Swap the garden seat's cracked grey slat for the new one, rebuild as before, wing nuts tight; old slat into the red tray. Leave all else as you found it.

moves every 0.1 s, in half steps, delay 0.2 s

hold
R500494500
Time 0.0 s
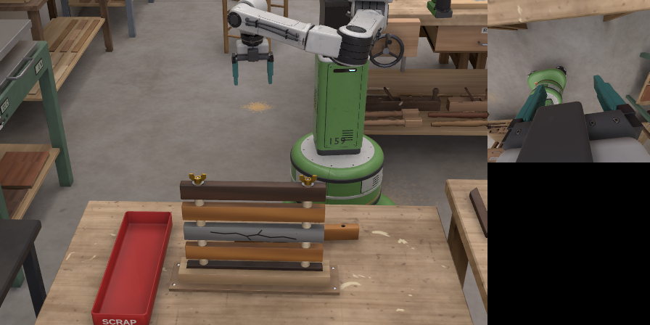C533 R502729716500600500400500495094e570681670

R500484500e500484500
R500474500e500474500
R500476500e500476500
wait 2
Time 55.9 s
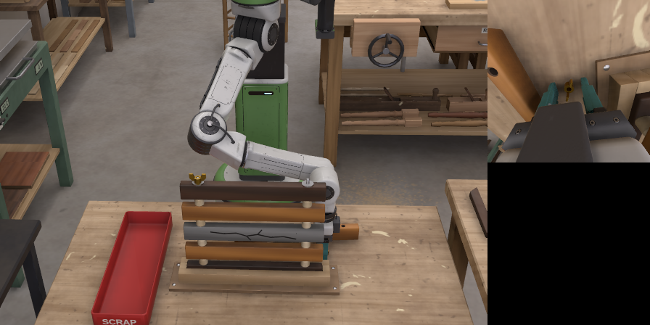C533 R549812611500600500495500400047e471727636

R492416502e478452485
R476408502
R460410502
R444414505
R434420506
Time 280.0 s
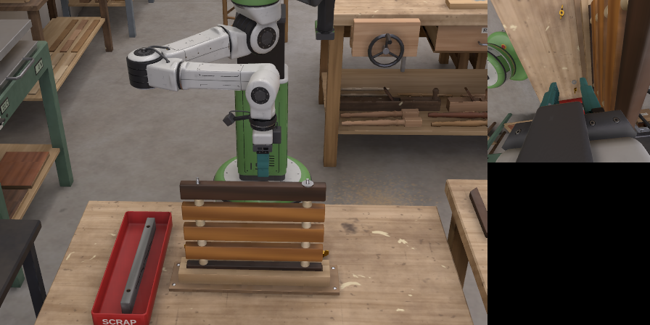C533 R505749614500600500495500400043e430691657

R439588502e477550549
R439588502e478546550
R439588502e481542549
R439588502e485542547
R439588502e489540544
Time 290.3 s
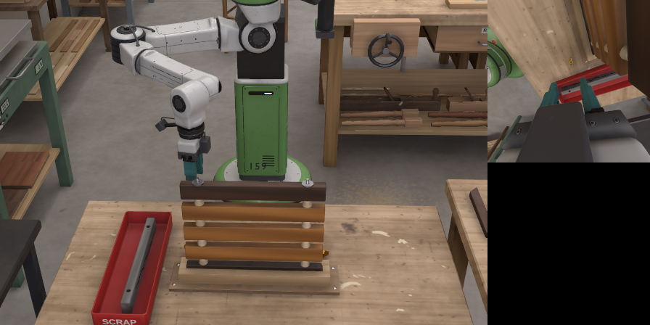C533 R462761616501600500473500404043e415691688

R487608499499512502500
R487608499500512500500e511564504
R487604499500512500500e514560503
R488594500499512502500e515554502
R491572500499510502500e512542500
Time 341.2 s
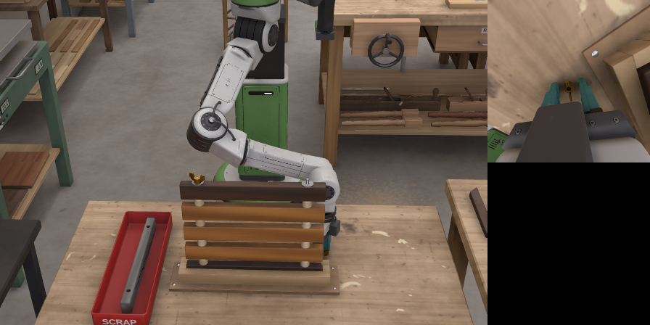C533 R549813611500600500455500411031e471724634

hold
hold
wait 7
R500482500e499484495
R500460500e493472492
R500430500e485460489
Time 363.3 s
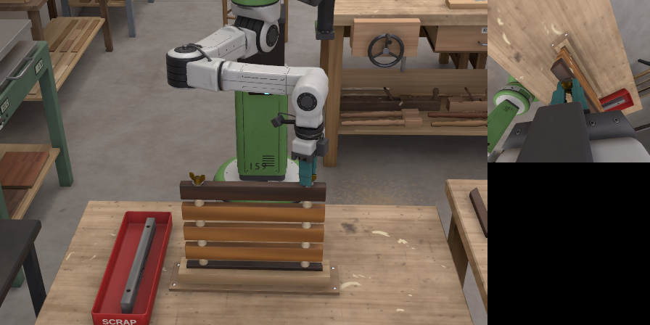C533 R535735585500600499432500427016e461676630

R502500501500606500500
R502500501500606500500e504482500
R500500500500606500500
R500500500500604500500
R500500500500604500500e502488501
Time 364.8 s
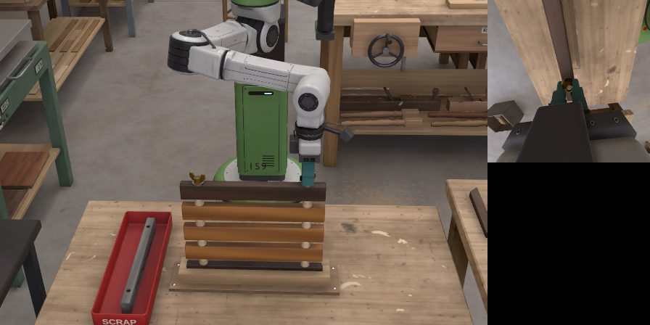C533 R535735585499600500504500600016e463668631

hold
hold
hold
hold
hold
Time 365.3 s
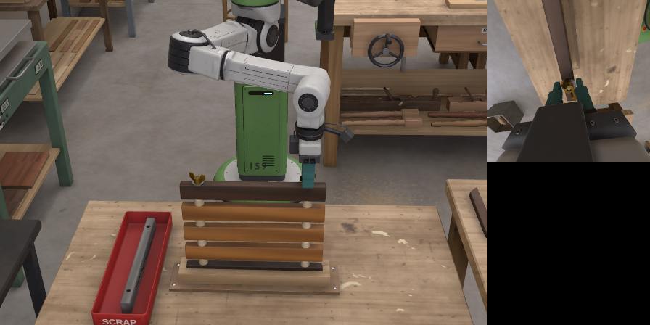C533 R535735585499600500504500600038e463668631

R499498502500494500500
R499498502500458500500
R500500500500418500500e498508499
R500500500500398500500
R502500501500394500500
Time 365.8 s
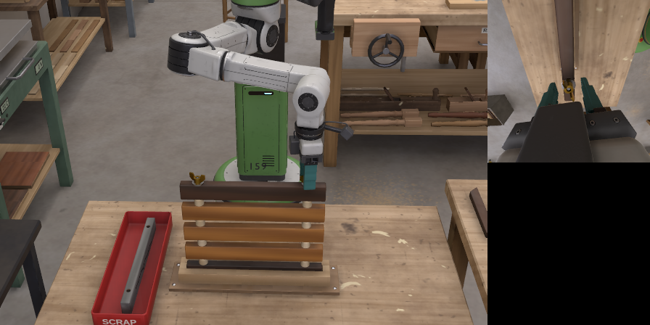C533 R535735585499600500464500593047e463669631

R502500501501394498500e496514500
R500498500500396500500
R500498500500396500500
R500500500500396500500e498512499
R500500500500396500500
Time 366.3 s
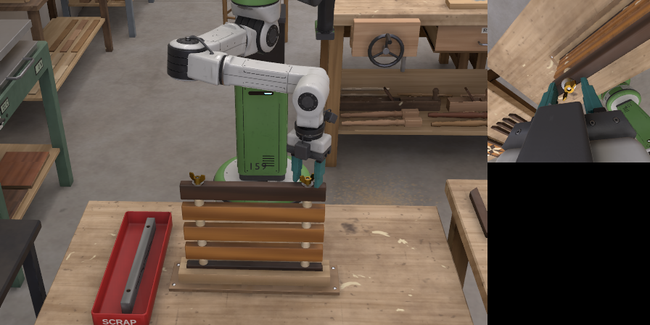C533 R535735585500600500402500522047e462673630

R499500502500394500500e497506501
R500500500500394500500
R500498500500396500500
R502500501500396500500e501510498
R500500500499396502500
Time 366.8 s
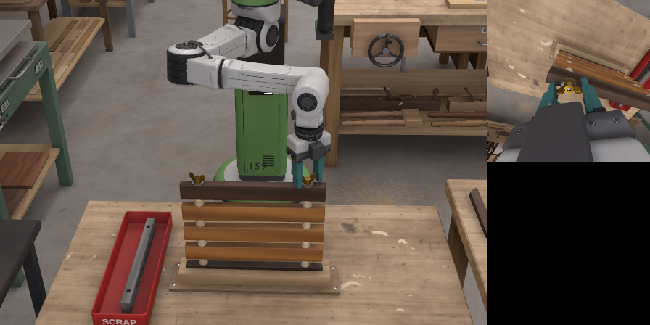C533 R535735585501600500428500431047e461677630

R500498500500394500500
R500500500500394500500e497508501
R499500502500396500500
R499498502500396500500e500502500
R500500500500394500500
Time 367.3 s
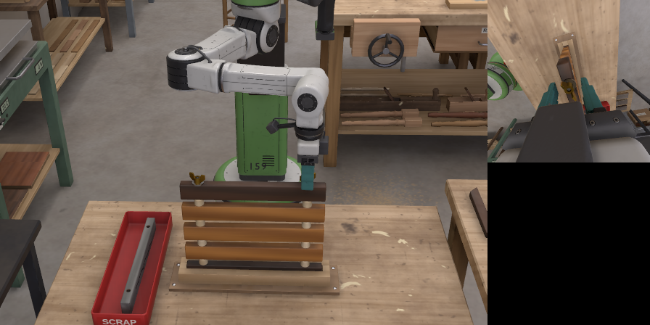C533 R535735585500600500517500402047e461679630

R500500500500394500500
R502500501500396500500e497506501
R502498501498396499500
R500498500498396499500
R500500500500396500500e500508500
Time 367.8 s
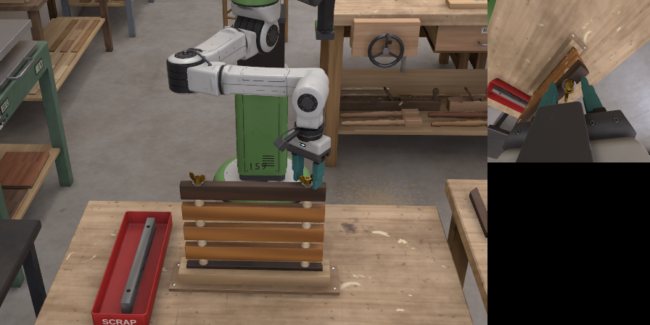C533 R535735585501600500592499460047e461681630

R500500500500394500500
R499500502500394500500e500504500
R499500502500396500500
R500498500500396500500e500504500
R500500500500394500500
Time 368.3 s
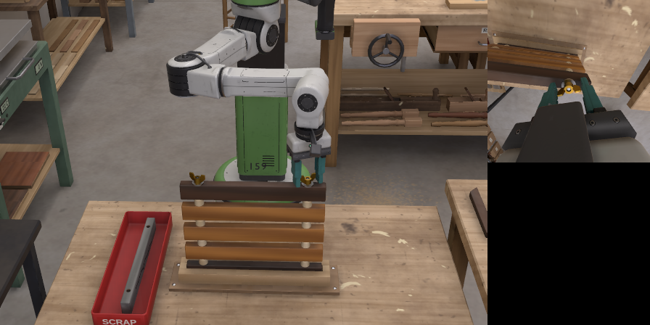C533 R535735585500600501584499554047e461683630

R500498500500402500500e500502500
R500500500500440500500
R500500500500478500500
hold
R500498500500500500460
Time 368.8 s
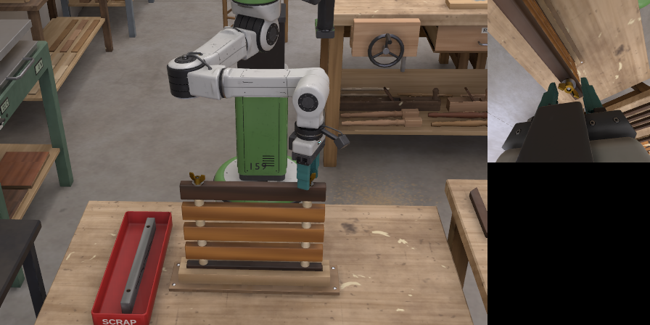C533 R535735585500600501542499591047e462684629

R500498500500500500460
R500498500500500500460
hold
R500500500498502499462
hold
R499500502500500500500
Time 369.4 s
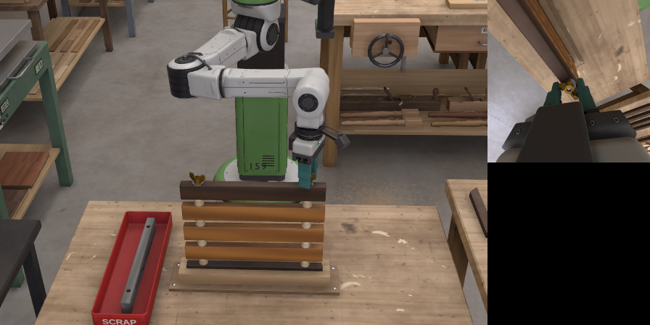C533 R535735585500600500542500591020e462684629

hold
R499500502500506500500
R500500500502544501500
R500500500502584501500e503490499
R501500503500600500500
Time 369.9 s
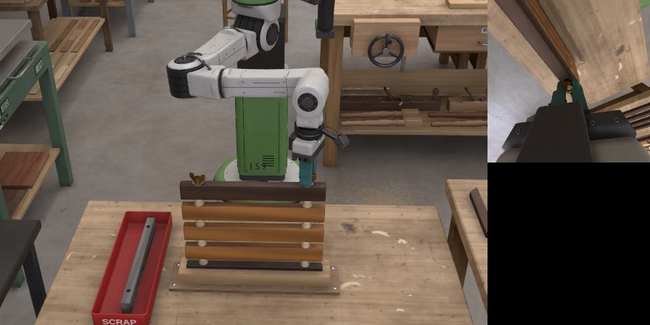C533 R535735585500600500554500584016e462684629

R501500503500604500500
R500500500502606501500e503494499
R500500500502606501500
R501500503500604500500e500494500
R502500501500604500500
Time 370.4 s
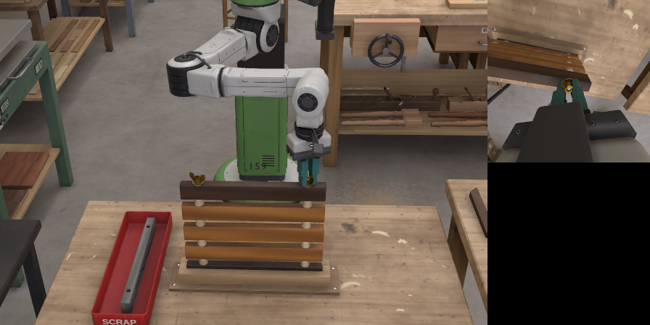C533 R535735585500600500599500513016e462682630

R500500500501606498500e500492500
R500500500501606498500
R502500501500604500500e499488502
R502500501500604500500
R502500501500606500500
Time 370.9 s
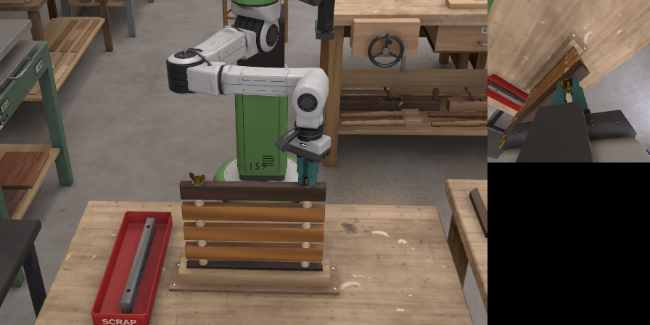C533 R535735585500600500559500419016e461680630

R500500500500606500500e499490502
R500500500500604500500
R500500500500604500500
R502500501500606500500e499488502
R502500501500606500500
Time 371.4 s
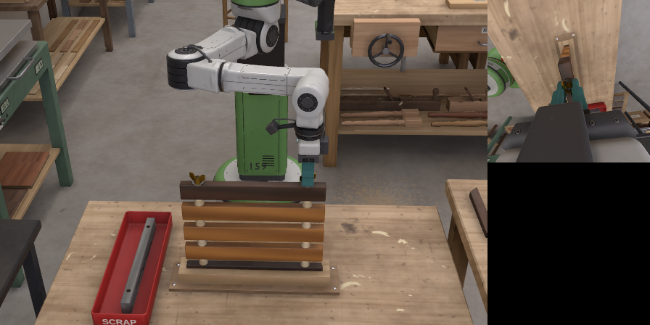C533 R535735585500600500475500403016e461678630

R502500501500604500500
R500500500500604500500e499492502
R500500500500606500500
R500500500500606500500e502486501
R500500500500606500500
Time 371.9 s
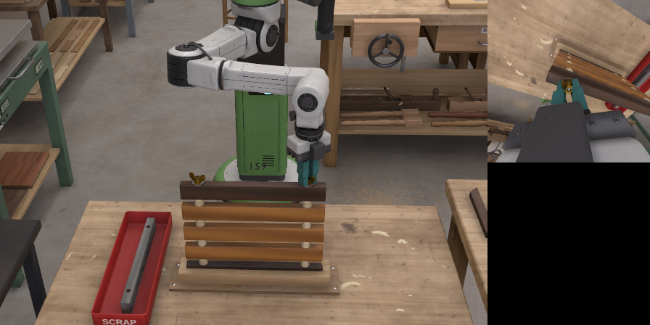C533 R535735585500600500403500477016e462675630

R500500500500604500500e502486501
R500500500500604500500
R500500500500606500500
R500500500500606500500e501484503
R500500500500606500500
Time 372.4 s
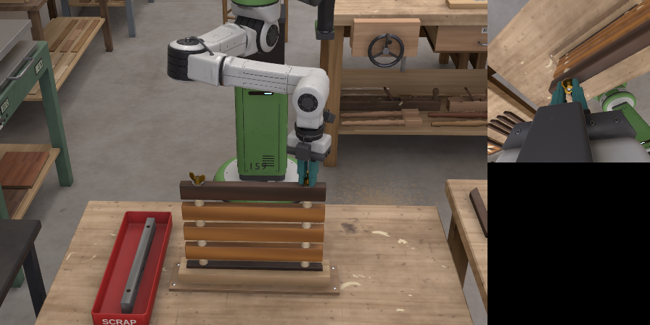C533 R535735585500600500420500561016e462672630

R499500502500604500500
R499500502500598500500e504486500
R500500500500562500500
R500500500500522500500
hold
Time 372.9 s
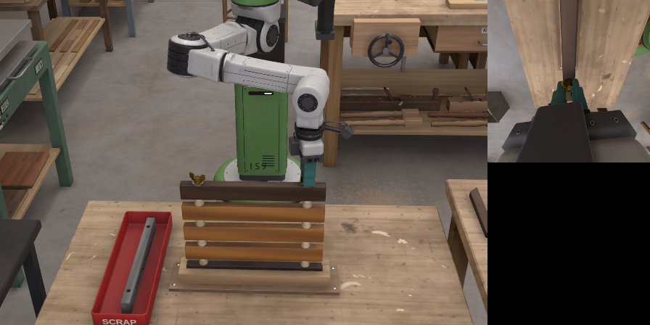C533 R535735585500600500503500600016e463668631

hold
R500500500500500500531
hold
hold
hold
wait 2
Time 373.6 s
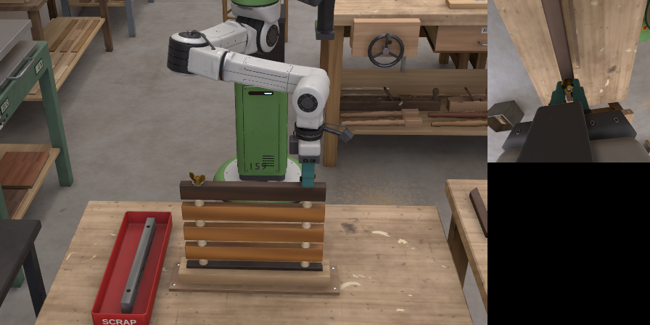C533 R535735585500600500505500600032e463669631

hold
hold
R499498502500476500500
R499498502500434500500
R500500500500406500500e498510499
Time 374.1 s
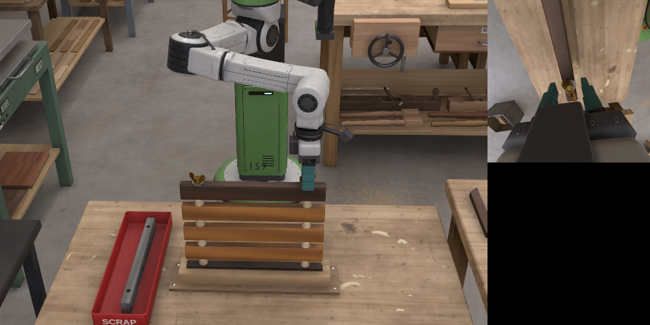C533 R535735585500600500498500600047e462669631

R502500501500398500500
R502498501500396500500
R500500500500394500500e498512499
R498500499500394500500
R500500500500396500500
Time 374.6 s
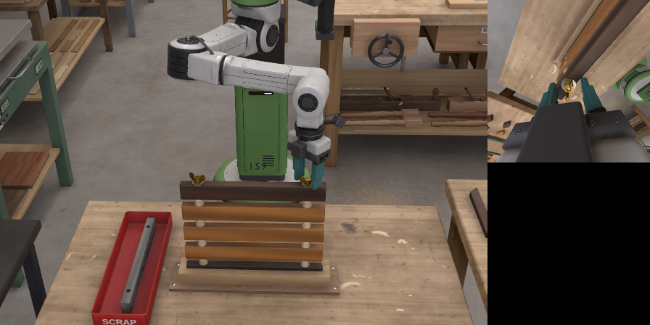C533 R535735585500600500418500557047e462673630

R500500500500396500500e498510499
R500500500500394500500
R500498500500394500500e497508501
R500500500500396500500
R500498500499396502500e501510498
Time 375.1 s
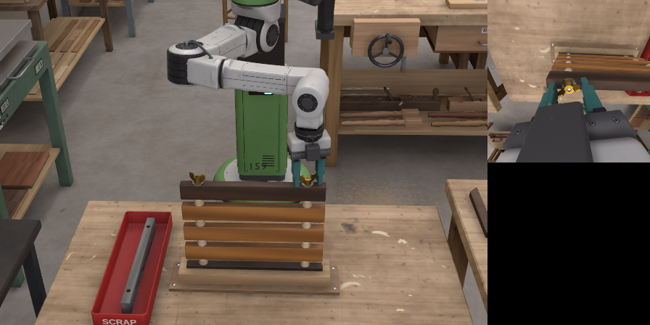C533 R535735585500600500407500463047e461676630

R499500502500396500500e501508498
R501500503500396500500
R502500501500394500500e497510501
R502498501500394500500
R500498500500396500500e500502500
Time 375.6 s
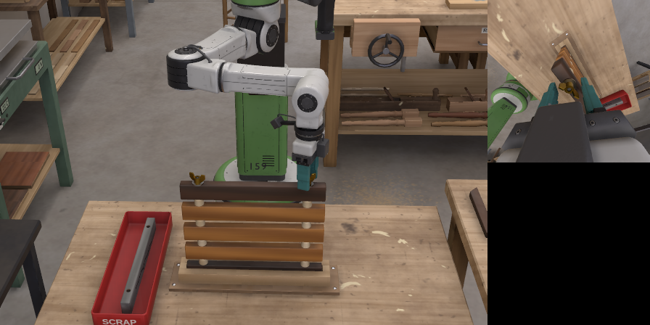C533 R535735585500600500479500402047e461679630

R500500500500396500500
R500500500500396500500
R500500500500394500500e500504500
R500500500500394500500
R500498500500396500500
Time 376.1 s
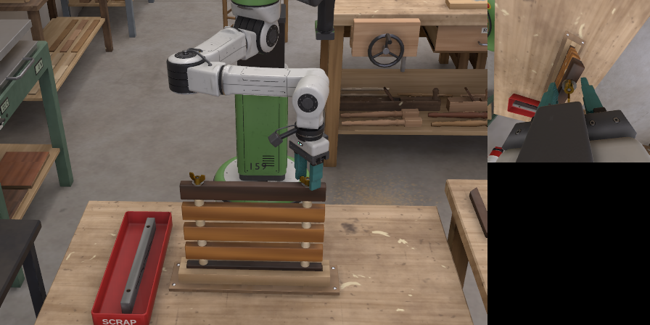C533 R535735585500600500576500435047e462681630

R500498500500396500500e500504500
R499498502498394499500
R499500502500394500500
R500500500500396500500e504504498
R502500501500396500500
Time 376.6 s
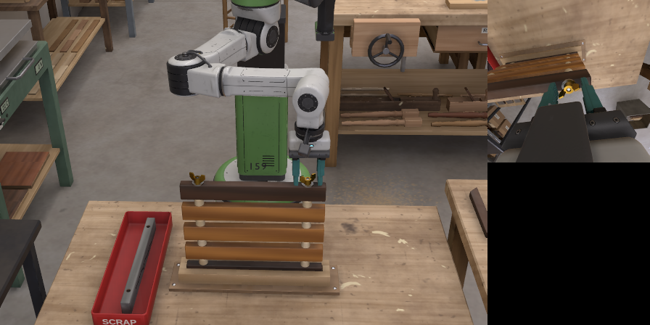C533 R535735585500600500598500518047e462683630

R499500502500396500500e500500500
R500500500500396500500
R500498500500418500500
R500500500500460500500
R500500500500490500500
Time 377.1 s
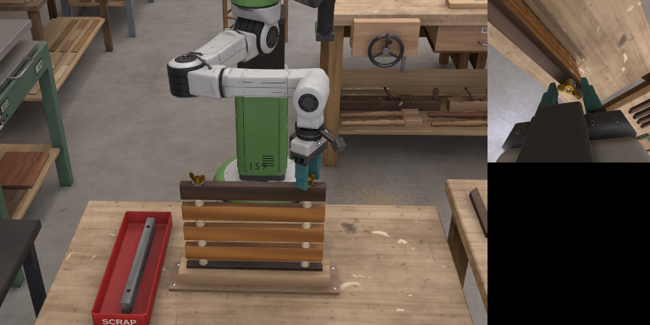C533 R535735585500600500546500589047e462684629

hold
R500498500500500500460
R500498500500500500460
R500498500500500500460
hold
R499500502500500500463
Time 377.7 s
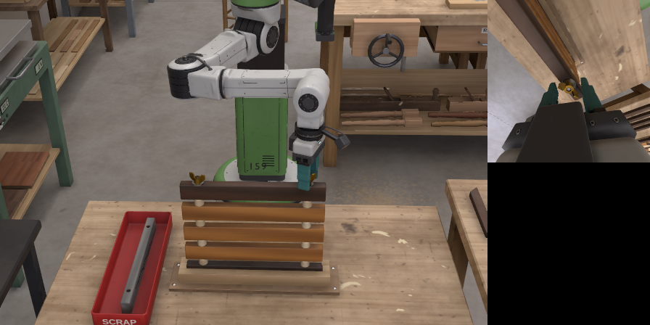C533 R535735585500600500541500591033e462684629

hold
hold
hold
R500500500500524500500
R500500500500566500500e500492500
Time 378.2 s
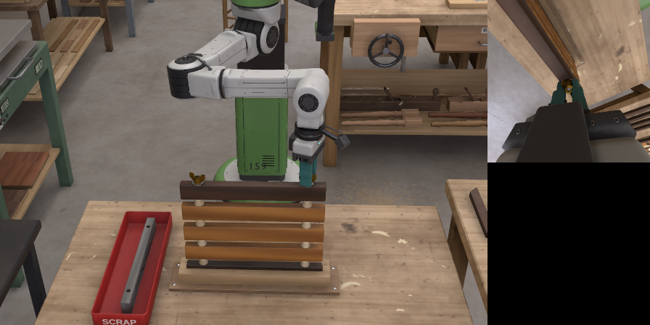C533 R535735585500600500543500590016e462684629

R500500500500596500500
R500500500500604500500e500494500
R500500500500606500500
R499500502500606500500e496492502
R501500503500606500500
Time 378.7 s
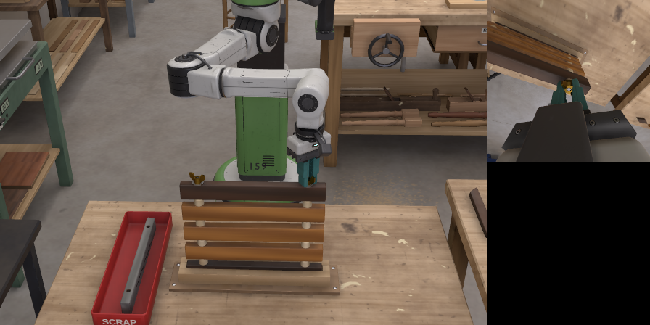C533 R535735585500600500597500523016e462683629

R502500501500606500500
R500500500500606500500e500494500
R500500500500606500500
R502500501500606500500e499488502
R502500501500606500500
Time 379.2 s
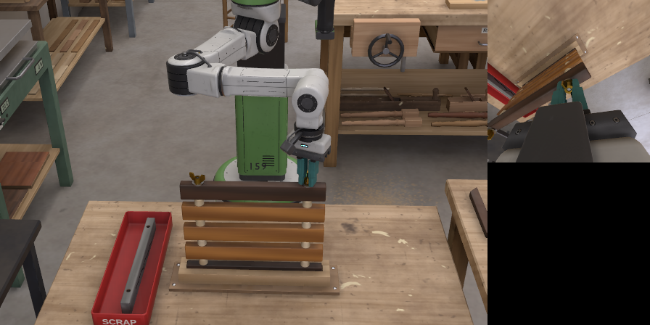C533 R535735585500600500572500431016e461681630

R502500501500606500500
R500500500500606500500e500492500
R500500500500606500500
R500500500500606500500e499488502
R502500501500606500500
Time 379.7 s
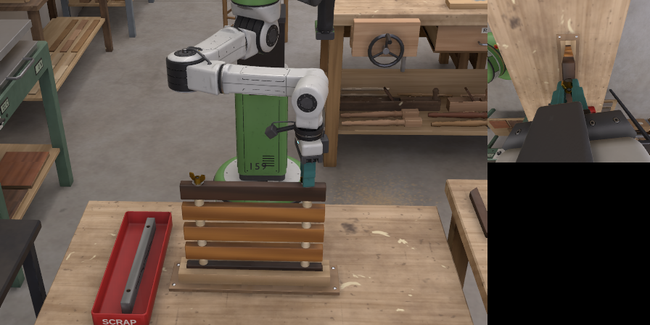C533 R535735585500600500493500400016e461679630

R502500501500608500500e503492499
R502500501500586500500
R500500500500544500500
R500500500500516500500
hold
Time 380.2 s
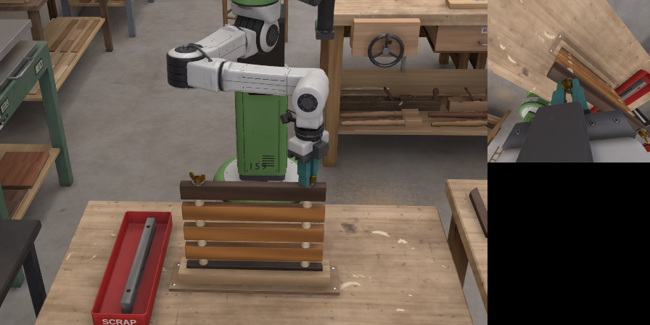C533 R535735585500600500427500432016e461677630

hold
R500500500500506500531
hold
hold
hold
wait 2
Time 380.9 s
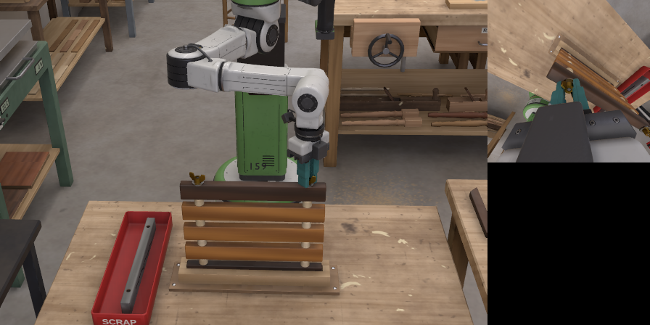C533 R535735585500600500426500433027e461677630

hold
hold
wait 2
R502482501
R502464501
R501446507e502464504
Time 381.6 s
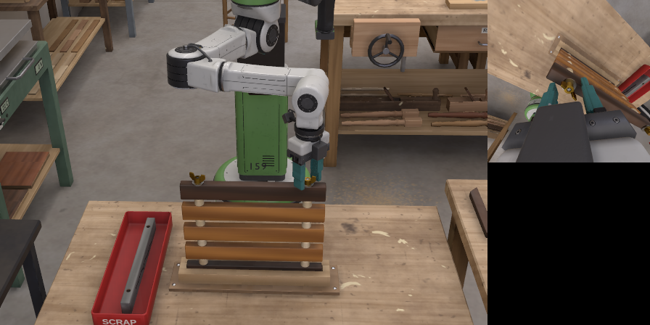C533 R535734585500600500425500434047e461677630

R500436516e494458510
R502444538e488464514
R503466559e482476515
R503484575e476484518
R505494581e476486518
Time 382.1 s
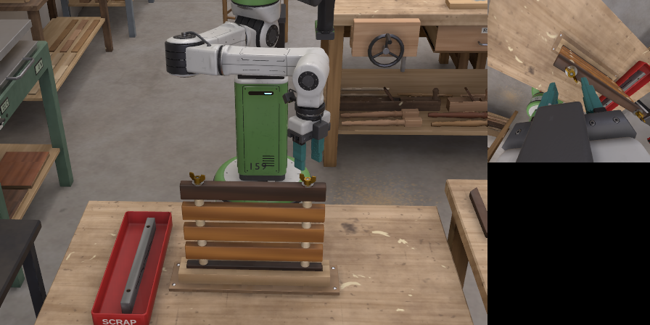C533 R535721591500600500425500434047e459668633

R504500566
R503500543
R502500522
hold
hold
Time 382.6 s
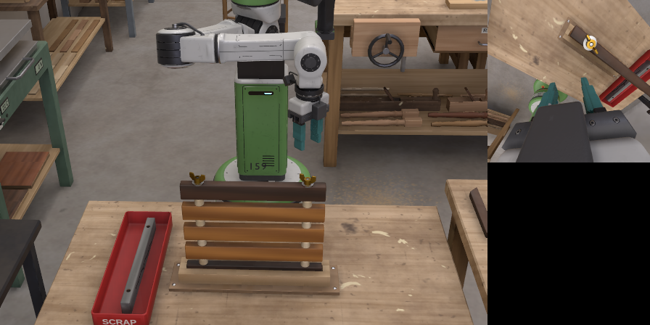C533 R536720608500600499425500434047e455666636

hold
hold
hold
hold
hold
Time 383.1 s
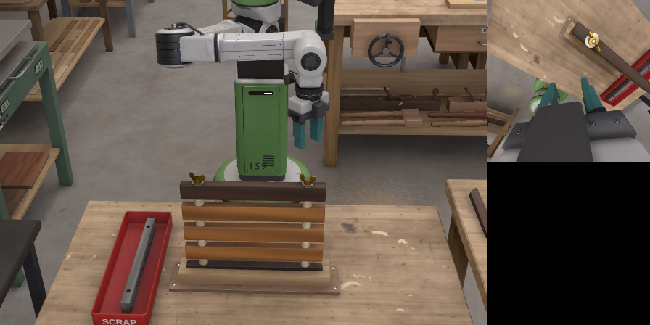C533 R536720608500600500425500434047e455666636

hold
hold
hold
hold
hold
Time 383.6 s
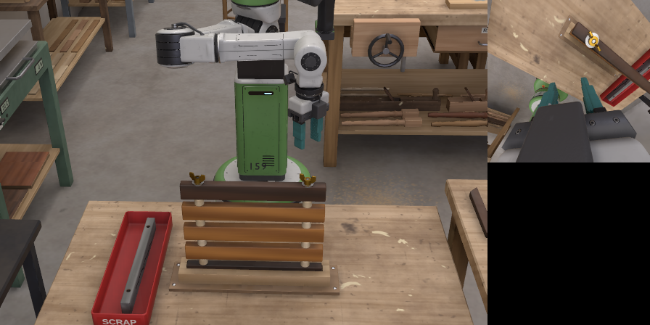C533 R536720608500600500425500434047e455666636

done
